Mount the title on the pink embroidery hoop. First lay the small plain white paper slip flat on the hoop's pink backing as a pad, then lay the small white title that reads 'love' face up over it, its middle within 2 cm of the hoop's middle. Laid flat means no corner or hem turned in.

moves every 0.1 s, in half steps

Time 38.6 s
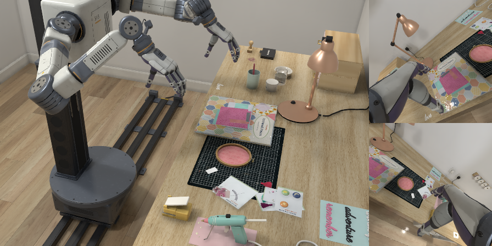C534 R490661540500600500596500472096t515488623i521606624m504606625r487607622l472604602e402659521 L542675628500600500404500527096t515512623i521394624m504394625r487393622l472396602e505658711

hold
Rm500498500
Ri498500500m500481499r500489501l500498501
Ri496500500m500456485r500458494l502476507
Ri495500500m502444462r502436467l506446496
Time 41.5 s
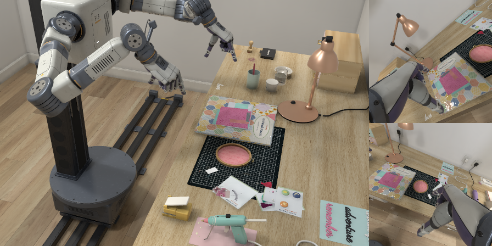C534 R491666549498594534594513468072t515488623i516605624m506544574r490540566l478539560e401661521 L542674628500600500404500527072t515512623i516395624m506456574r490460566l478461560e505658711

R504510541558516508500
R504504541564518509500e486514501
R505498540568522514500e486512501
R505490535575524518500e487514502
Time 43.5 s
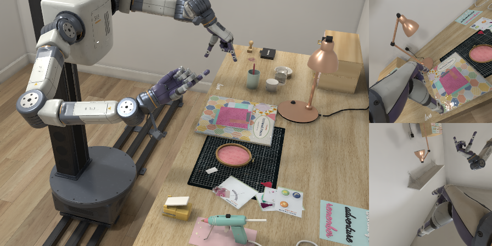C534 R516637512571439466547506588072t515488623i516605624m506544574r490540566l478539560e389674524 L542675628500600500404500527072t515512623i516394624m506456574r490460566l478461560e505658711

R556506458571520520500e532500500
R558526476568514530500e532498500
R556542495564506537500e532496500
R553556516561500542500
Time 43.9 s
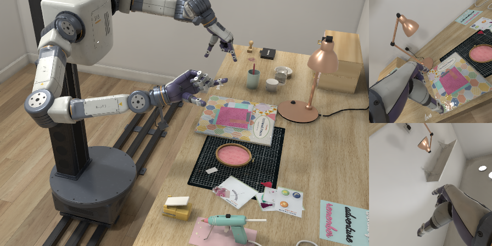C534 R527645506577478439556478579072t515488623i516605624m506544574r490540566l478539560e395674524 L542675628500600500404500527072t515512623i516395624m506456574r490460566l478461560e505658710

R549564540559494545500e532492500
R541572558556488551500e534492501
R536578569554482554500e538490501
R530574561550484554500
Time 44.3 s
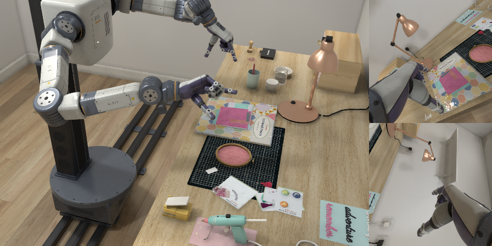C534 R535662517580529447560469574072t515488623i516605624m506544574r490540566l478539560e402672524 L542675628500600500404500527072t515512623i516395624m506456574r490460566l478461560e505658710

R524568543547488555500
R520562525544496553500
R516556512542502552500
R513548505537506549500
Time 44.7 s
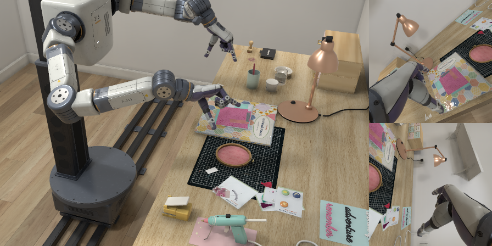C534 R538674522566565462568470567072t515488623i516605624m506544574r490540566l478539560e413670526 L542674628500600500404500527072t515512623i516395624m506456574r490460566l478461560e505658710

R507538504534506545500
R502530508532508544500
R498524512531508543500
R496518516525506540500
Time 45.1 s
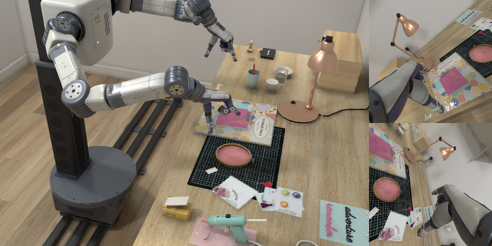C534 R538682525537590479580480557072t515488623i516605624m506544574r490540566l478539560e424667529 L542674628500600500404500527072t515512623i516395624m506456574r490460566l478461560e505658710

R492512518523504536500
R489504519521504533500
R489500519518504529500
R489498519516504528500
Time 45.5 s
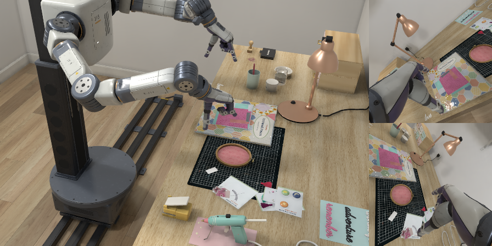C534 R535684529516598491585491552072t515488623i516605624m506544574r490540566l478539560e431663532 L542674628500600500404500527072t515512623i516394624m506456574r490460566l478461560e505658710

R488498516513504526500
R490496513511502520500
R491496511509502517500
R492496509506502513500
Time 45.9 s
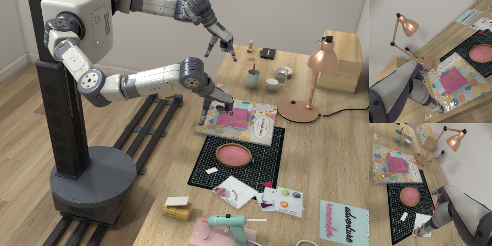C534 R532683532502600498586499550072t515488623i516605624m506544574r490540566l478539560e436660534 L542675628500600500404500527072t515512623i516395624m506456574r490460566l478461560e505658710

R494496506504502509500
R496496502
hold
hold
R500504500t500501500i500499500 L501502503t500499500i500501500
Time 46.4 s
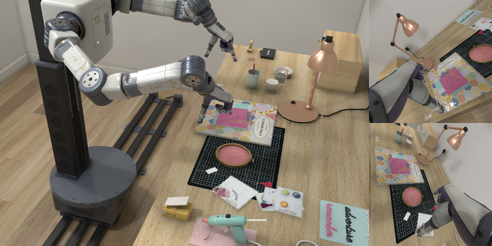C534 R531683533499600500587501550072t515488623i516605624m506544574r490540566l478539560e437659535 L542675628500600500404500527072t515512623i516394624m506456574r490460566l478461560e505658710

R500522500t500512501i500489501 L502512517t500488501i500511501
R500542500t500511501 L504522537500502500500
R500556500t500513499i499485495 L507536560t500487499i500515495
R502560501t500511494i499486488 L510546575497502501500t500489494i500514488
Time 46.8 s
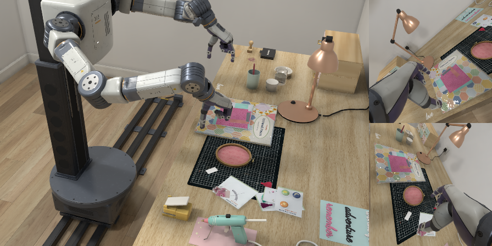C534 R531690533499600500587501550053t515500624i515592624m506544574r490540566l478539560e436662535 L542678634500600500404500528053t515500624i516408624m506456574r490460566l478461560e505662717

R502562501t500513486i501485483 L509556581t500487486i500515483
R500562500t501512484i501494491 L508558583t501488484i501511487
R500562500t500505491i501497494 L509558581500502500500t501490488i500504494e473526584
R500560500t500502497i500499499 L510560579i500503499e468524583
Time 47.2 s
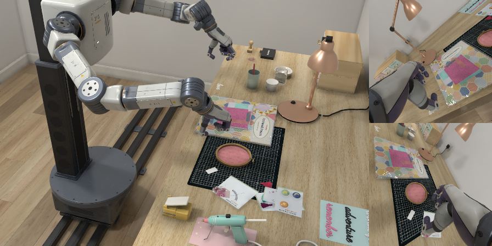C534 R532702533499600500587501550032t516514609i516579610m506544574r490540566l478539560e435668535 L544690650500600499404500529029t516484608i516424607m506456574r490460566l478461560e500669735

R500562500t499506500i500493498m500500498r500500499l501500498 L508562578499502502500e465522581
R500564500t500503499i500498500m501500500r501500500l501500500 L508564578i501504500
R500562500t501508498i501493498m500500498r500500498l500500498 L509566577499502502500t500497499i501505498m500500498r500500498l501500498
R500560500t501499498i500503499m500500501r500500501l500500501 L508568574t500499500i500499500m500501500r500500501l501500500
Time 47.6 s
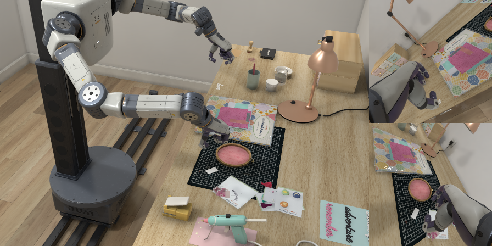C534 R532714533499600500587501550025t516519608i516574608m506544573r490540565l479539559e434673537 L546703666499600498405500530024t516481606i517427607m506456574r490460566l479461559e492673750

R500562500 L508570571498502499500m500500501r500500501
R500562500t500496499 L509574569498502499500i499497501m500500501r500500501l500500501
R500562500 L507578564
R500560500 L507580560499502502500
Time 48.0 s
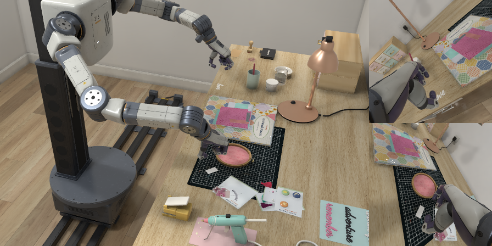C534 R532727533499600500587501550029t516517607i516577607m506544574r490540566l479539560e434678539 L547717680499600498405500532025t516481607i516425608m506457574r490460566l479461560e484677761

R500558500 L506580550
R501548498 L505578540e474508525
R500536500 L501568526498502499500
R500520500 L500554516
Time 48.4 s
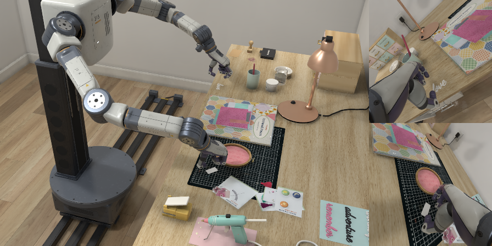C534 R532737533499600500587501550029t516517607i516577607m506544574r490540566l479539560e435682542 L548733688499600497406500533025t516481607i516425608m506456574r490460566l479461560e478679766

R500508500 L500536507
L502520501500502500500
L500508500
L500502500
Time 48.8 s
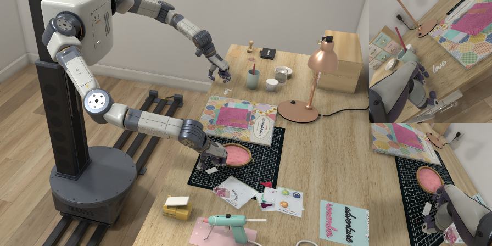C534 R532738533499600500587501550029t516517607i516577607m506544574r490540566l479539560e435682542 L548738689499600496406500534025t516481607i516425608m506456574r490460566l479461560e477680766

hold
hold
L510496487
L521492475500502500500
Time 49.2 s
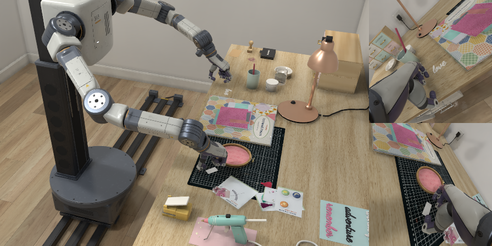C534 R532738533499600499587501550029t516517607i516577607m506544574r490540566l479539560e435682542 L550737688499600496406500534025t516481607i516425608m506456574r490460566l479461560e478681766

L526494467500504500500
L527500465500506500500
L527504465
L528506468498504499500
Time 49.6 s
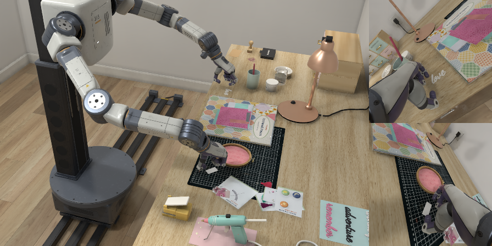C534 R532738533499600499587501550029t516517607i516577607m506544574r490540566l479539560e435682542 L555737681498600496407500537025t516481607i516425608m506456574r490460566l479461560e482682759

L522508473498504499500
L515508481500504500500
L508506491
L504504498500502500500
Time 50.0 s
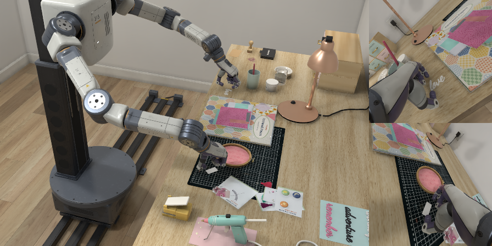C534 R532738533499600499587501550029t516517607i516577607m506544574r490540566l479539560e435682542 L558739677498600496408500539025t516481607i516425608m506456574r490460566l479461560e485684754

hold
hold
hold
R501506494 L500506500
R500518484 L502516497
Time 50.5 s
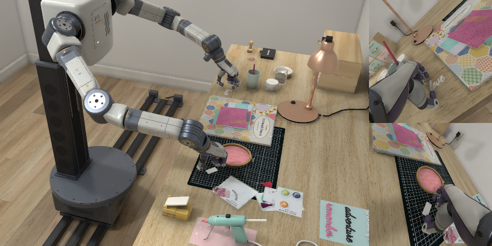C534 R532738533499600499587501550029t516517607i516577607m506544574r490540566l479539560e436682542 L558739677498600496408500540025t516481607i516425608m506456574r490460566l479461560e485684754

R502526485 L505524496
R502526497 L510524499
R503518506 L510518503
R502512508 L507512504
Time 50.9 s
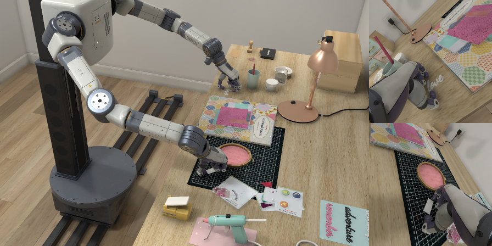C534 R532743531499600500587501550029t516517607i516577607m506544574r490540566l479539560e437683544 L560743677498600496408500540025t516481607i516425607m506456574r490460566l479461560e485686752

R503508506 L505508503
R501508505 L502506504
hold
hold
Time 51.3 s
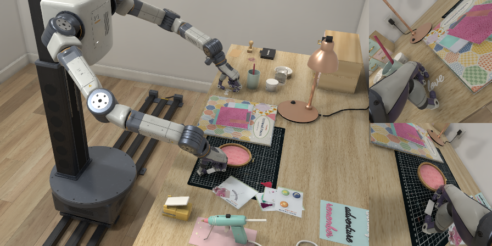C534 R532743532500600499587501550029t516517607i516577607m506544574r490540566l479539560e438683545 L560744677498600496408500540024t517481606i516426607m506456574r490460566l479461560e485686752

R500506500
Ri499500501 Li500499501
Lt499501500
hold
Ri499501501 Li499498501
Rt501505500i501495501 Lt500497500i500502501
Rt501512500i501488501 Lt500498500i500502500m500500499r500500499l500500499
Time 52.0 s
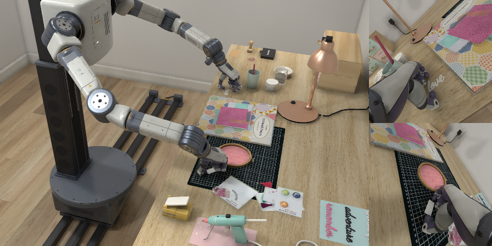C534 R532743532500600500587500550028t516517607i516576607m506544574r490540566l479539560e438683545 L560744677498600496408500540024t516481606i516426607m506456574r490460566l479461560e485686752

L500504504m500500497r500500497l500500498
Rt501509500i501495500 Li500502500l501500497
Rt500502500 Lt500499500m500500497r500500497
Rt499494499i500498499m500500499r500500498l500500499 Lt500499500i500502500m500500497r500499498l500499498
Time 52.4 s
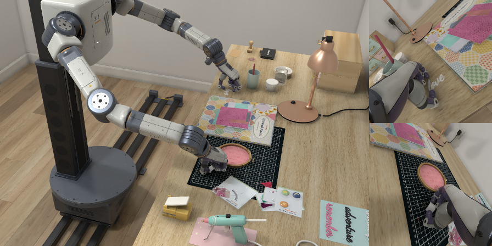C534 R532743532500600500587500550012t517529607i518567607m506544574r490540566l479539560e438683545 L560744678498600496408500540021t516479606i517428607m506456571r490460563l479461557e485686753

R498504499t499494499i500496499m500500497r500500497l500500497 L500504500t500498500i500502500r500499498
Rt500496500 Lm500500498l500499499
Rm500500497r500500497 Li500502500
Ri500498500m500500497l501501498 Lt500498500
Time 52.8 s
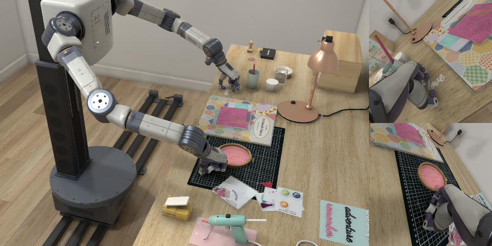C534 R532743532500600500587501550015t516524606i518564607m506544571r490540563l478539557e438683545 L560744678498600496408500540019t516477606i517430607m506456569r490459561l478460555e485686752

Rt500501500r500501498 Lt501498500r500500499
R500504500i500498500 L500504500i500501500
Rr500501499l500500499
Rt500501500i500498500 Lt500499500i500502500
Lt500499500
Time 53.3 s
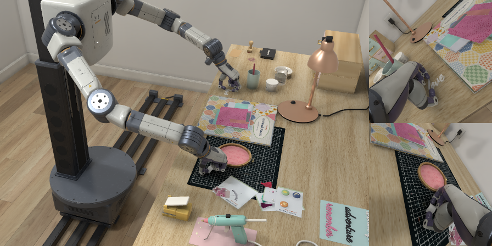C534 R532743532500600500587501550013t516525606i518562606m506544569r490541561l479540555e438683545 L560744678498600496408500540016t517475606i517431607m506456568r490459561l479460555e485686752

hold
Rt500501500
Rt501501500i500499500 Lt500498500
hold
Ri500498500
Rt500501500
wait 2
R500496500t500501500 L500496500
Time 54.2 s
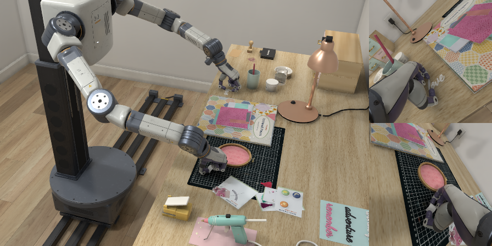C534 R532743532500600500587501550010t517527605i518560606m506544568r490541561l479540555e438683545 L560744678498600496408500540016t517475606i517431607m506456568r490459561l479460555e485686753

R503486502i500498500 L500486500
R512468511500510500500 L501476498500510500500i500503500
R524454523500520500500t500501500 L501470498500520500500
R537454535500524500500i500499500 L500472500500526500500
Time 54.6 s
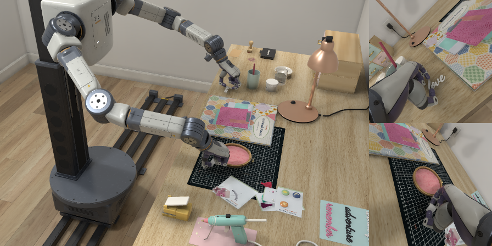C534 R535737535499600499591501542008t517528606i518559607m506544568r490541561l479540555e436683543 L560739678498600496412500547016t517475606i517432608m506456568r490459561l479460555e485684754

R551464548500526500500i500500501m500500501r500500501l500500501 L498472499500528500500
R559480557501526498500 L499472497500530500500
R562496561501526498500m500500502r500499502l500500502 L499472497500528500500
R560512555500526500500i500499500m500500502 L500474496500528500500
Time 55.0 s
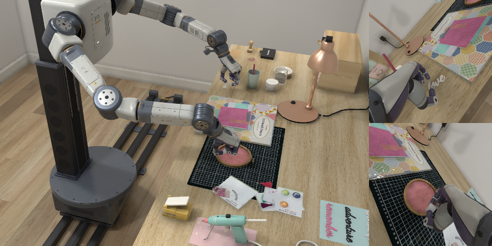C534 R547734546500600500597500525008t517529606i518559608m506543570r490541562l478540556e442682547 L560734677497600497423500564016t517475606i517432608m506456568r490459561l479460555e487680755

R555528552498526499500m500500502 L499472495500528500500
R540540539498526499500m500500502r500500501l501500501 L498474492499528502500
R523540525499524497500 L497474489499528502500
R510530510500516500500r500500501 L495480481498528499500
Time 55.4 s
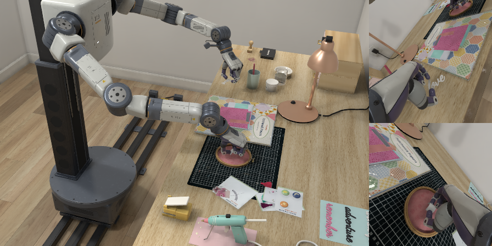C534 R554741553500600500600500508007t517529606i518559608m506543572r490540564l479540557e449683555 L559728675496600497437500578016t517475606i517432608m506456568r490459561l479460555e488678754

R503520502 L494486478498526499500
Rl500499501 L496494486500516500500
R500504500m500500501
Rt500500501
Rr500500501
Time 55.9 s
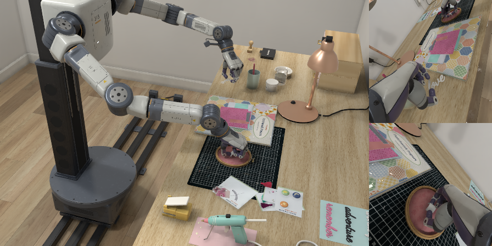C534 R554743553500600500600500507007t517528606i518558608m506543572r490540564l479539558e449684557 L558727673496600498445500583016t517475606i517432608m506456568r490459561l479460555e490678752

hold
Ri500501500
Rt500499499i499504500m500500501
Rt500498500i499507500r500500501l500500501
Ri499508500m500500501
hold
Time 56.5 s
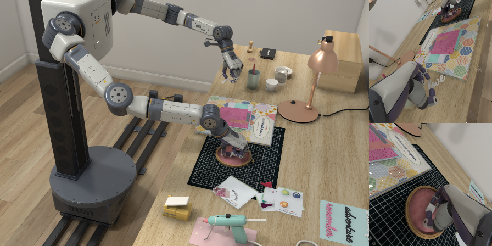C534 R554743553500600500600500507012t517527606i518565608m506543573r490540566l479539559e449684557 L558727673496600498445500583016t517475606i517432608m506456568r490459561l479460555e489678752

hold
R500494500
R500482500
R496474500501500503500
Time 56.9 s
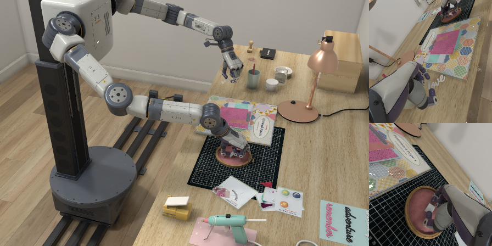C534 R554741553500600500600500507014t517526607i517568608m506543574r490540566l479539559e449684556 L558727673496600498445500583016t517475606i517432608m506456568r490459561l479460555e489678752

R491472499498500511500
R482478499501500519500
R474488497505500524500
R474508497507500520500
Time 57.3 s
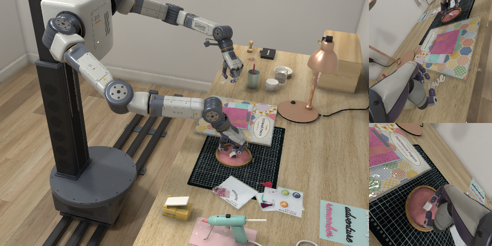C534 R550737553489599501599511507014t517526607i517568608m506543574r490540566l479539559e450680555 L558727673496600498445500583016t517475606i517432608m506456568r490459561l479460555e489678752

R485522498
R496530500
R500530500499500502500
R502522501
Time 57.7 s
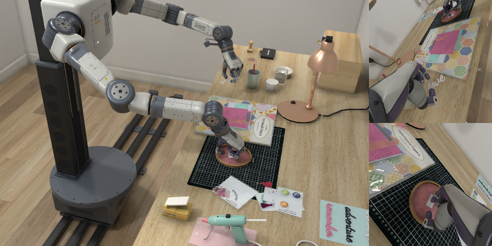C534 R548742553484599503599515508014t517526607i517568608m506543574r490540566l479539559e452681557 L558727673496600498445500583016t517475606i517432608m506456568r490459561l479460555e489678752

R500512500
R498502499
R498486499
R500466493499500495500i500501502e485490473
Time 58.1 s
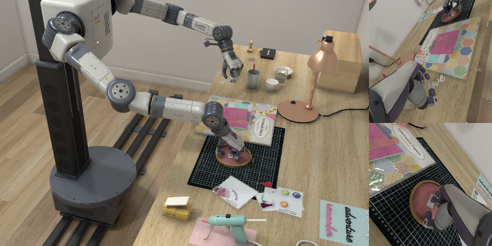C534 R548742553484599502598516507014t517526607i517567607m506543574r490540566l479539559e452681557 L558727673496600498445500583016t517475606i517432608m506456568r490459561l479460555e489678752

R499446481495500485500i500500501
R485430473496500479500
R463420476499500478500
R446418478500500484500
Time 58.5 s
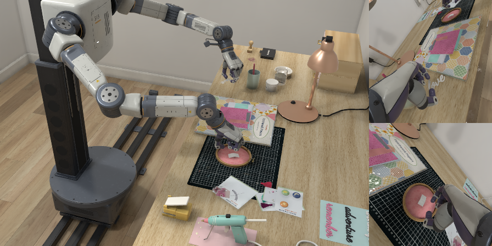C534 R546729549496600500600504507014t517526607i517568608m506543574r490540566l479539559e442680546 L558727673496600497445500583016t517475606i517432608m506456568r490459561l479460555e489678752

R439422474501500491500
R451442477
R474470485
hold
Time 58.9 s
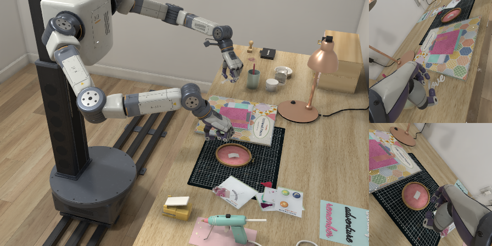C534 R537717544501600500600499507014t517526607i517568608m506543574r490540566l479539559e431678537 L558727673496600497445500583016t517475606i517432608m506456568r490459561l479460555e489678752

hold
R502500501
B500500499
B500498492
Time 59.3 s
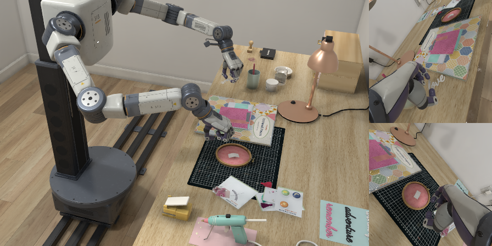C534 R537717544500600500600500507014t517526607i517568608m506543574r490540566l479539559e431678537 L558727673496600498445500583016t517475606i517432608m506456568r490459561l479460555e490678752

B500495480
B500491465
B500488451
B501486441
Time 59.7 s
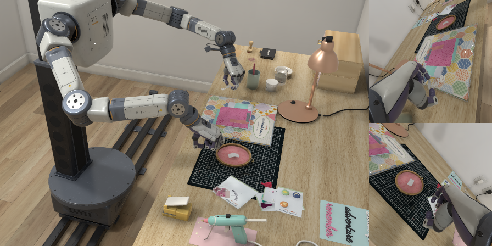C534 R524717528500600500600500497014t517526607i517568608m506543574r490540566l479539559e418678530 L558727654496600498453500588016t517475606i517432608m506456568r490459561l479460555e497678738

B502484433
B502483428
B503482426
B505483428
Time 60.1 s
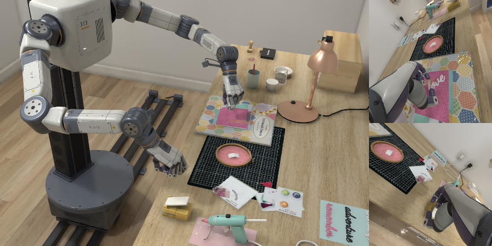C534 R490717495500600500597500476014t517526607i517568608m506543574r490540566l479539559e388678520 L550727610496600499473500596016t517475606i517432608m506456568r490459561l479460555e509678706

B505485434
B505487442
B505490453
B503492466
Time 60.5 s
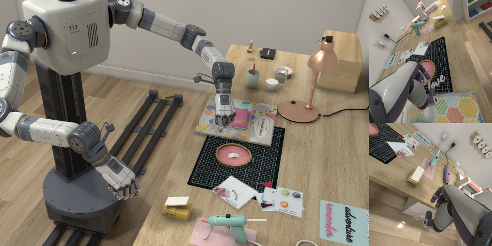C534 R459717472500600500591500459014t517526607i517568608m506543574r490540566l479539559e362678516 L538727576496600500490500600016t517475606i517432608m506456568r490459561l479460555e515678678

B502496480
hold
hold
hold
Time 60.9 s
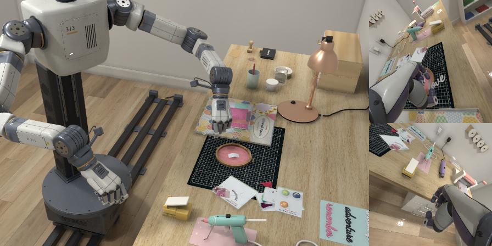C534 R452717469500600500590500456014t517526607i517568608m506543574r490540566l479539559e358678515 L536727569496600500494500600016t517475606i517432608m506456568r490459561l479460555e515678672

hold
hold
hold
hold
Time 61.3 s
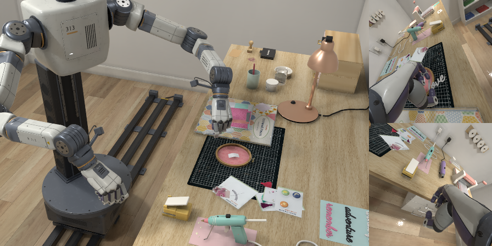C534 R453717469500600500590500456014t517526607i517568608m506543574r490540566l479539559e358678515 L536727569496600500494500600016t517475606i517432608m506456568r490459561l479460555e515678672

L500500500
hold
hold
hold
